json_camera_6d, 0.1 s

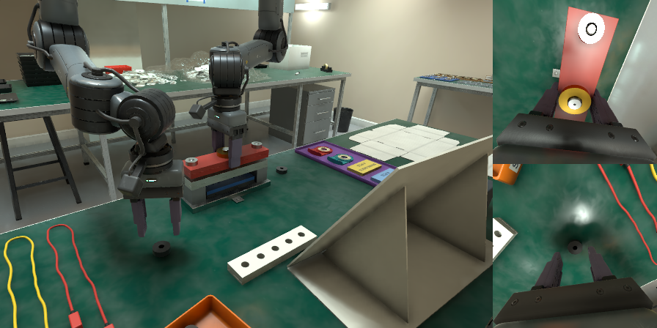R -157 113 549, -3 91 42, -99 2 -12, 50. L -49 -16 749, -3 91 42, -61 -35 71, 57. Base. Camera 1179, 3 -91 -42
{"right": {"position": [-0.157, 0.113, 0.549], "rotation": [0.121, 0.418, -0.901, -0.992, 0.022, -0.123], "gripper": 0.050}, "left": {"position": [-0.049, -0.016, 0.749], "rotation": [-0.788, 0.237, -0.568, -0.615, -0.348, 0.708], "gripper": 0.057}, "base": [0.000, 0.000, 0.000]}

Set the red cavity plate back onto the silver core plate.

{"right": {"position": [-0.157, 0.113, 0.548], "rotation": [0.121, 0.418, -0.901, -0.992, 0.022, -0.123], "gripper": 0.050}, "left": {"position": [-0.050, -0.011, 0.750], "rotation": [-0.787, 0.233, -0.572, -0.617, -0.347, 0.707], "gripper": 0.048}, "base": [0.000, 0.000, 0.000]}
